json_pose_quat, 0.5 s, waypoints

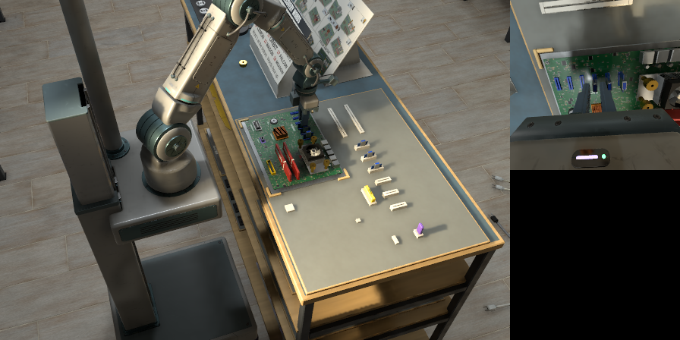R 514 133 67, 0 0 -100, -2 -100 0, 16. Base. Camera -25 -1017 1257, 20 63 -75, 95 -32 -1
{"arm": {"position": [0.514, 0.133, 0.067], "rotation": [0.001, -1.000, 0.012, -0.001], "gripper": 0.016}, "base": [0.000, 0.000, 0.000]}

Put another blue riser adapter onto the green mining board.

{"arm": {"position": [0.567, 0.050, 0.106]}}
